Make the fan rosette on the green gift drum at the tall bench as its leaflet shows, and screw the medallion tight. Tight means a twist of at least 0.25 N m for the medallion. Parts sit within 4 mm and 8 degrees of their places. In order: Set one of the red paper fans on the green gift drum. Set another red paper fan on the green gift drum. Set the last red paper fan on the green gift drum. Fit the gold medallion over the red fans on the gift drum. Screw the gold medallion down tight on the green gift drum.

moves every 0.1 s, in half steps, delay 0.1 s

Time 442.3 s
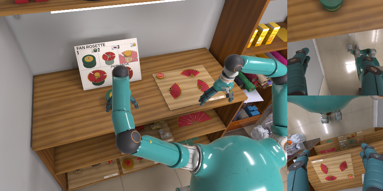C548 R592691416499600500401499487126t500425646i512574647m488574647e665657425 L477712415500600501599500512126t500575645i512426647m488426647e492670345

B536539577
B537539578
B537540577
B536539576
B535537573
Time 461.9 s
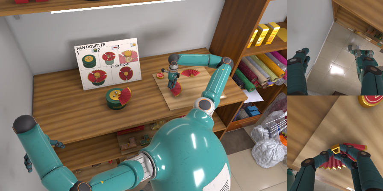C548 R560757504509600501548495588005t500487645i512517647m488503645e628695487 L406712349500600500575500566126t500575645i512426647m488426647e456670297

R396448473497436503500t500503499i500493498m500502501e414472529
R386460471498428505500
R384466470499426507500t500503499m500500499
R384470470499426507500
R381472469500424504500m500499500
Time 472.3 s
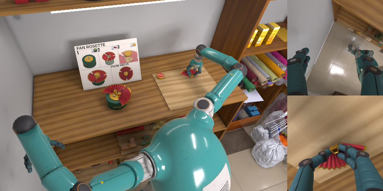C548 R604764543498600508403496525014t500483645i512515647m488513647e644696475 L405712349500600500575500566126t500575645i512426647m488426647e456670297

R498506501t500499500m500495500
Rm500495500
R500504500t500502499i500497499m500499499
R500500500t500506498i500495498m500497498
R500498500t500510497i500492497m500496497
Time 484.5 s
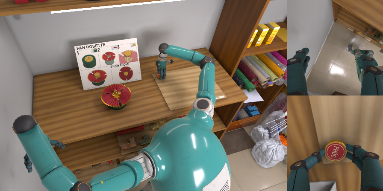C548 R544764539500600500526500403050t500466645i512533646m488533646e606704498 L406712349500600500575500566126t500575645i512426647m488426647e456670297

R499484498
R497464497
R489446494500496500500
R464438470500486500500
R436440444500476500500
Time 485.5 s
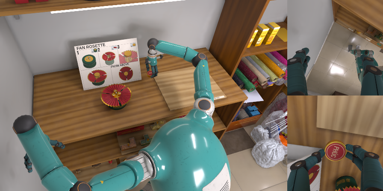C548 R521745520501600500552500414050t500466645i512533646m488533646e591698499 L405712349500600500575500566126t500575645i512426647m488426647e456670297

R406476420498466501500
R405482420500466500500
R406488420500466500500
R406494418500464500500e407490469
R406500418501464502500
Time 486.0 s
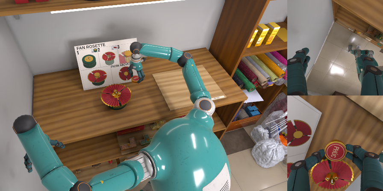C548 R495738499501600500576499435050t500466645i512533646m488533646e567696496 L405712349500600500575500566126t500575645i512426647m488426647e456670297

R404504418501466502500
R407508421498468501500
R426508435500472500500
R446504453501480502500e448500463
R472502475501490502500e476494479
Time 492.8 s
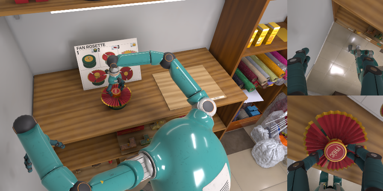C548 R467743476500600501559499581061t500461645i512539646m488538646e541684478 L406712349500600500575500566126t500575645i512426647m488426647e456670297

R502500499500386500500
R500502500500386500500e499516509
R501502502498388501500
R501502502498388501500
R501502502500388500500e502512506
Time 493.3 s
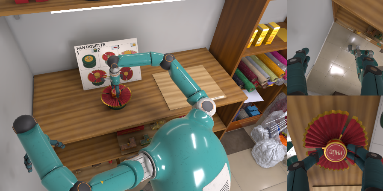C548 R467744476500600500459500591061t500461645i512539646m488538646e542687480 L405711349500600500575500566126t500575645i512426647m488426647e456670297

R500500500500388500500
R500498500500386500500
R501500502500386500500e500512504
R501500502500388500500
R500500500500388500500e496508502
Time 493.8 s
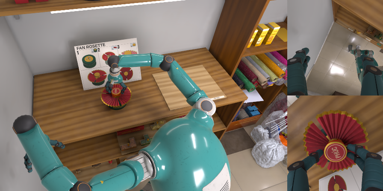C548 R467744476500600500401500510061t500461645i512539646m488538646e542691482 L406712349500600500575500566126t500575645i512426647m488426647e456670297

R500502500500388500500
R498500501500386500500
R499500503500386500500e498506501
R498500501500388500500
R498500501500388500500
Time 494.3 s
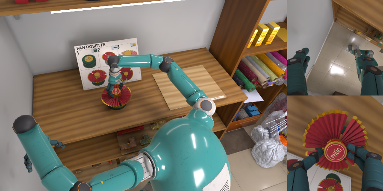C548 R467744476500600500442500419061t500461645i512539646m488538646e541694482 L406712349500600500575500566126t500575645i512426647m488426647e456670297

R500502500500388500500
R498500501500398500500e497504499
R500500500500418500500
R499500498500446500500
R500500500500476500500
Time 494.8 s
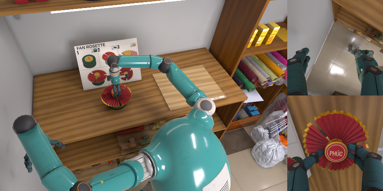C548 R467744476500600500531500405061t500461645i512539646m488538646e540696483 L405712349500600500575500566126t500575645i512426647m488426647e456670297

hold
hold
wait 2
Rt500505500i500495500m500495500
hold
R499500498i500495500m500495500
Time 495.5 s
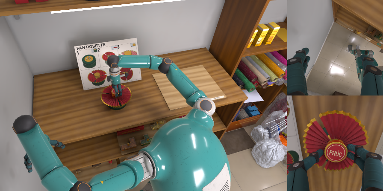C548 R467744476500600500541500409059t500461645i512538646m488538646e540696483 L406712349500600500575500566126t500575645i512426647m488426647e456670297

Rt500504500i500499500m500501500
R500500500t500504500i500497500m500497500
Rt500515497i500489498m500489498
Rt500523493i500481496m500481496
Rt500526492i500480495m500479495
R500498500500514500500t500527492i500479495m500478495
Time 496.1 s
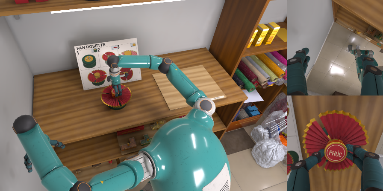C548 R467744476500600500541500409049t500467645i512533646m488534646e540697483 L405712349500600500575500566126t500575645i512426647m488426647e456670297

R500498500500538500500
R502498499502566499500t500526492
R502498499502592499500i500479495e506484498
R502500499502608499500
R502500499503612501500
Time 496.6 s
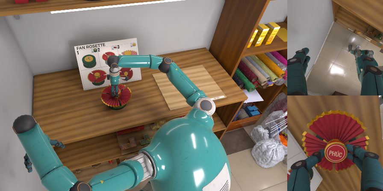C548 R467744476500600499486500401048t500468645i512533646m488533646e541695483 L405712349500600500575500566126t500575645i512426647m488426647e456670297

R502502499502612499500
R502502499500614500500e501486497
R502502499502614499500
R501502497502614499500
R499502498501614497500
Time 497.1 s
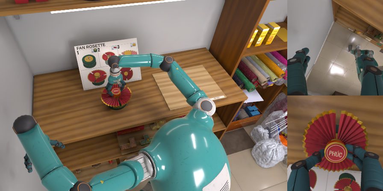C548 R468744476499600500407499463048t500468645i512532646m488533646e542693482 L406712349500600500575500566126t500575645i512426647m488426647e456670297

R500504500499612498500e498488494
R500504500499612498500
R500502500501614497500
R500502500501614497500e499486492
R500504500499614498500
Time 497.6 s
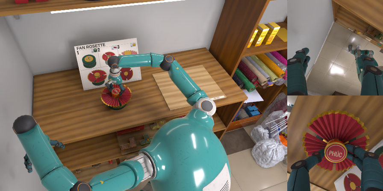C548 R467745476500600500422499562048t500468645i512532646m488533646e542690482 L406712349500600500575500566126t500575645i512426647m488426647e456670297

R500504500499612498500
R500504500499614498500e496486491
R500504500499614498500
R500502500497614499500
R501504502498614501500e500486494
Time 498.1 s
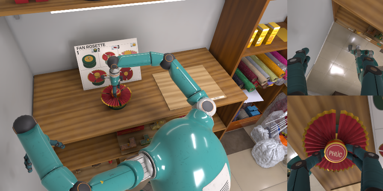C548 R467745475500600501514499599048t500468645i512532646m488533646e541686479 L405712349500600500575500566126t500575645i512426647m488426647e456670297

R501504502500614500500
R501502502500602500500
R501502502498582501500
R501502502498554501500e500492496
R500502500498524501500
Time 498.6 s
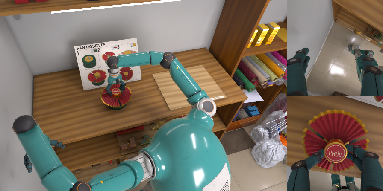C548 R467745476500600501586500551048t500468645i512532646m488533646e541683477 L405712349500600500575500566126t500575645i512426647m488426647e456670297

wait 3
Rt500514497i500490499m500489499
Rt500501500i500499500m500499500
Rt500499500i500501500m500501500
Rt500498500i500502500m500502500
R500502500t500497500i500503500m500503500
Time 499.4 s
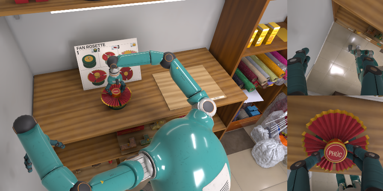C548 R467745476500600500589500546052t500465645i512534646m488535646e541682477 L406712349500600500575500566126t500575645i512426647m488426647e456670297

Rt500495500i500505500m500505500
hold
Rm500502500
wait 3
R500498500
R500498500500486500500
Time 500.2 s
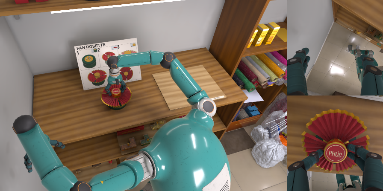C548 R467745476500600500589500546061t500460645i512539646m488539646e541682477 L406712349500600500575500566126t500575645i512426647m488426647e456670297

R500498500500462500500
R502500499500434500500
R502500499500408500500e500508506
R500498500500394500500
R500498500500388500500
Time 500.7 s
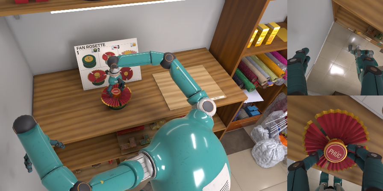C548 R467745476500600500559500581062t500460645i512539646m488539646e541684478 L406712349500600500575500566126t500575645i512426647m488426647e456670297

R503502501500388500500e499516509
R503500501500388500500
R502500499500388500500e500512506
R500500500498388501500
R500500500500388500500e500510504
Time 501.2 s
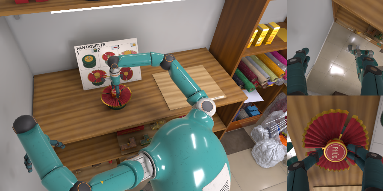C548 R467744476500600500461500592062t500460645i512539646m488539646e542688480 L406712349500600500575500566126t500575645i512426647m488426647e456670297

R501500502500388500500
R500498500500386500500
R501502502500388500500e497510503
R501502502500388500500
R499498503500388500500
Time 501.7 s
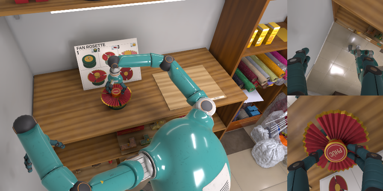C548 R468744476500600500401500512062t500460645i512539646m488539646e542691482 L406712349500600500575500566126t500575645i512426647m488426647e456670297

R498500501500388500500e496510502
R500500500500388500500
R500500500500388500500
R498502501500388500500e498508501
R498500501500388500500
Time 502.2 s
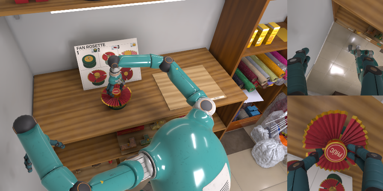C548 R468744476500600500439500421062t500460645i512539646m488539646e541694483 L406712349500600500575500566126t500575645i512426647m488426647e456670297

R498498501500388500500
R498500501500400500500
R500500500500420500500e498506501
R500502500500446500500
R499500498500474500500
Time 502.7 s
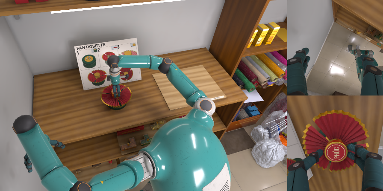C548 R467744476500600500527500404062t500460645i512539646m488539646e540697483 L405712349500600500575500566126t500575645i512426647m488426647e456670297

hold
hold
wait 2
Rt500505500i500495500m500495500
hold
Rt500505500i500495500m500495500
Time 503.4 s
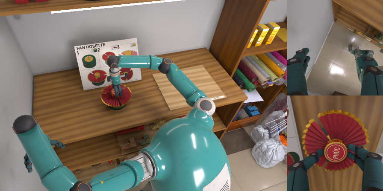C548 R467744476500600500538500408060t500461645i512538646m488538646e540697483 L406712349500600500575500566126t500575645i512426647m488426647e456670297

Rt500505500i500495500m500495500
Rt500500501i500499500
Rt500505499i500497500
Rt500515496i500489498m500490498
Rt500525492i500482496m500483496
R502500499500514500500t500526492i500480495m500481496
R502498499500538500500t500526492i500479495m500479495
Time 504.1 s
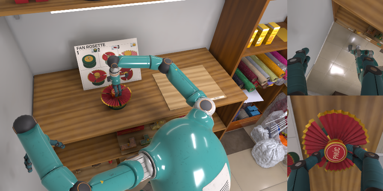C548 R467745476500600500538500408048t500467645i512533646m488533646e540697483 L405712349500600500575500566126t500575645i512426647m488426647e456670297

R502498499500566500500t500526492e504488498
R502498499500592500500
R502498499502608499500
R504500498502612499500e506488500
R504500498500612500500
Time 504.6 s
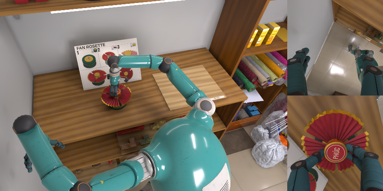C548 R467745476500600500473500404047t500468645i512532646m488532646e541695483 L405712349500600500575500566126t500575645i512426647m488426647e456670297

R504502498500612500500
R504502498501614497500e500488496
R503502497501614497500
R503502497500612500500
R501502497500612500500e500486496
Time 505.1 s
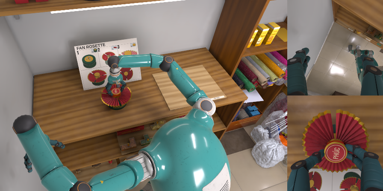C548 R467745476500600500403500475047t500468645i512532646m488532646e542692482 L405712349500600500575500566126t500575645i512426647m488426647e456670297

R501502497499612498500
R501502497499612498500
R501502497499614498500
R501502497499612498500e499484492
R501502497499612498500
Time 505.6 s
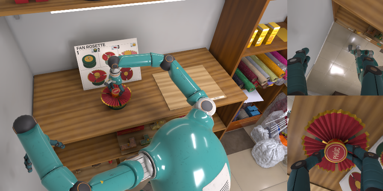C548 R467745476499600500429499571047t500468645i512532646m488532646e542690482 L405712349500600500575500566126t500575645i512426647m488426647e456670297

R499502498499612498500
R499502498499612498500e499488492
R500502500499612498500
R500502500500614500500
R500502500500614500500e501484491
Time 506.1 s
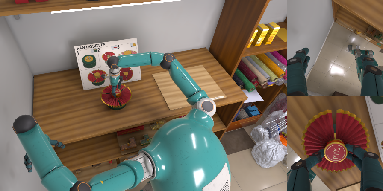C548 R467745475500600501524499597047t500468645i512532646m488532646e541686479 L405712349500600500575500566126t500575645i512426647m488426647e456670297

R500502500498602501500
R500502500498582501500
R500502500498554501500
R500502500500524500500
hold
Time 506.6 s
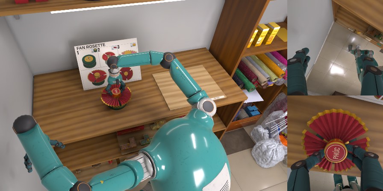C548 R467745476500600500587500548047t500468645i512532646m488532646e541683477 L405712349500600500575500566126t500575645i512426647m488426647e456670297

hold
Rt500520495i500484497m500485497
Rt500507499i500495499m500495499
Rt500499500i500501500m500501500
Rt500498500i500502500m500502500
Rt500497500i500503500m500503500
Rt500497500i500504500m500504500
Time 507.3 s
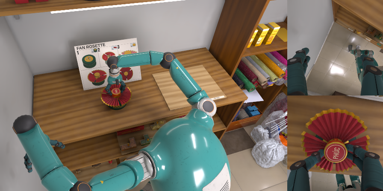C548 R467745475500600500589500546052t500465645i512534646m488534646e541683477 L406712349500600500575500566126t500575645i512426647m488426647e456670297

Rt500495500i500505500m500505500
hold
hold
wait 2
R500498500
R500496500500496500500
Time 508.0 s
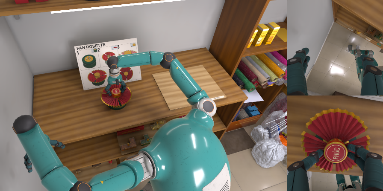C548 R467745476500600500589500546062t500460645i512539646m488539646e541683477 L406712349500600500575500566126t500575645i512426647m488426647e456670297

R502496499500476500500
R503500501500450500500e502502504
R501502502500422500500
R500500500498402501500
R500500500498392501500e501514508
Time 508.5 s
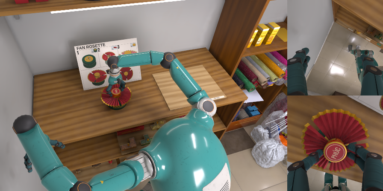C548 R467745476500600500567500574062t500460645i512539646m488539646e541684478 L406712349500600500575500566126t500575645i512426647m488426647e456670297

R501500502500390500500
R502500499500392500500
R502500499500392500500e500512506
R501500502500390500500
R501500502500390500500
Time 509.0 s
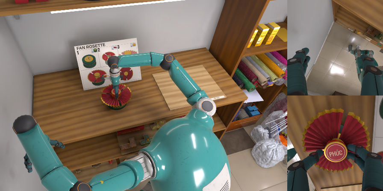C548 R467745476500600500474500597062t500460645i512539646m488539646e542688480 L405712349500600500575500566126t500575645i512426647m488426647e456670297

R500500500500390500500e502508504
R500500500500392500500
R500500500500392500500
R501500502498392501500
R501500502500392500500e502508504
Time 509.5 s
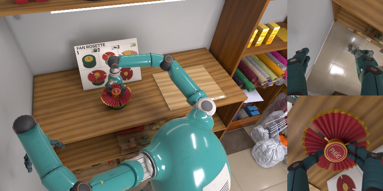C548 R468745476500600500404500529062t500460645i512539646m488539646e542691482 L406712349500600500575500566126t500575645i512426647m488426647e456670297

R501500502500390500500
R499500498500390500500
R498502501500392500500e494510500
R498500501500390500500
R499498503500390500500
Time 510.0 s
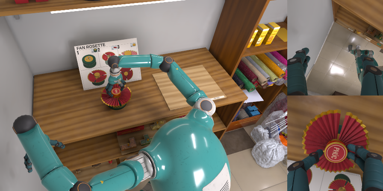C548 R468745476500600500425500434062t500460645i512539646m488539646e541694483 L405712349500600500575500566126t500575645i512426647m488426647e456670297

R498500501500390500500e500504500
R498500501500392500500
R497500499500392500500
R500502500500396500500
R500500500500412500500e498506501
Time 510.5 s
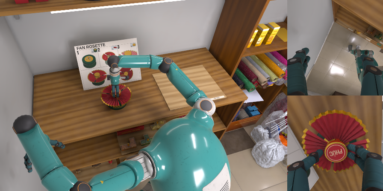C548 R467745476500600500516500401062t500460645i512539646m488539646e541696483 L406712349500600500575500566126t500575645i512426647m488426647e456670297

R499500498500432500500
R499500498500462500500
hold
hold
hold
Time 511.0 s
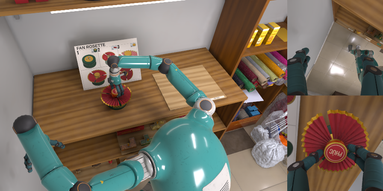C548 R467745476500600500562500422062t500460645i512539646m488539646e540698483 L405712349500600500575500566126t500575645i512426647m488426647e456670297

hold
Rt500505500i500495500m500495500
hold
Rt500505500i500495500
Rt500505500i500495500m500495500
Rt500500501i500495500m500500501
Rt500509499i500494500m500494500
Rt500519495i500487497m500486497
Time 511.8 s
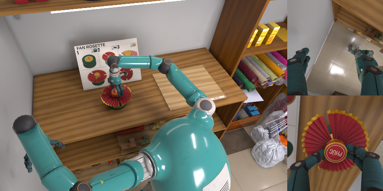C548 R467745476500600500562500421052t500465646i512534647m488535647e540698483 L406712349500600500575500566126t500575645i512426647m488426647e456670297

Rt500527491i500480495m500480495
R500500500500514500500
R500498500501540502500t500527491i500479495m500479495
R501498502501570502500e503492501
R503498501502596499500
R503500501502612499500e504486498
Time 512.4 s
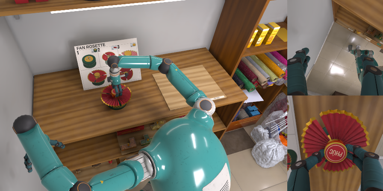C548 R467745476500600499537499407048t500468645i512533646m488533646e540697483 L405712349500600500575500566126t500575645i512426647m488426647e456670297

R503500501502618499500
R503502501502620499500
R503502501502620499500e504486498
R503502501502618499500
R502502499504618498500
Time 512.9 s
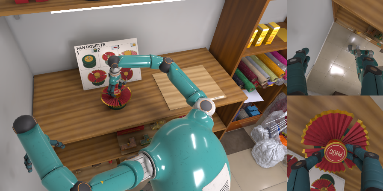C548 R467745476500600499436499423048t500468645i512533646m488533646e541695483 L405712349500600500575500566126t500575645i512426647m488426647e456670297

R502502499503618497500e500486494
R502504499501618497500
R502504499501620497500
R503504501501620497500e495488493
R502504499499618498500
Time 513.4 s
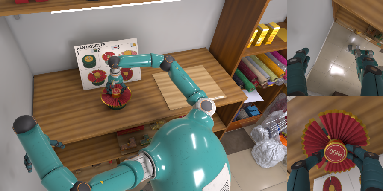C548 R467745476499600500402499521048t500468645i512533646m488533646e542692482 L405712349500600500575500566126t500575645i512426647m488426647e456670297

R502504499499618498500
R500504500498620496500e498486490
R500506500498620496500
R500506500499610498500
R501506502497598499500
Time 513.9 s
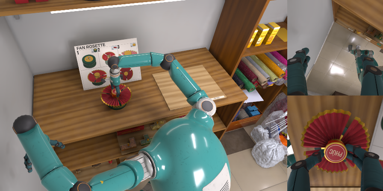C548 R467745476499600501475499597048t500468645i512533646m488533646e542687480 L405712349500600500575500566126t500575645i512426647m488426647e456670297

R501506502497582499500e498492494
R501506502497564499500
R500506500497550499500
R501506502497540499500
R501506502497526499500
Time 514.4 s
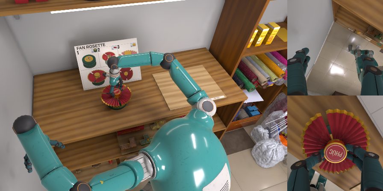C548 R467745476500600501543499590048t500468645i512533646m488533646e541685479 L405712349500600500575500566126t500575645i512426647m488426647e456670297

hold
R502506499496502502500
hold
hold
hold
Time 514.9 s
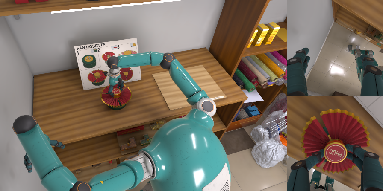C548 R467745476500600501554499584048t500468645i512532646m488533646e541685479 L405712349500600500575500566126t500575645i512426647m488426647e456670297

R501506502498510501500
R501506502498520501500
R500508500498522501500
R500508500498520501500e502496499
R502508499496514500500
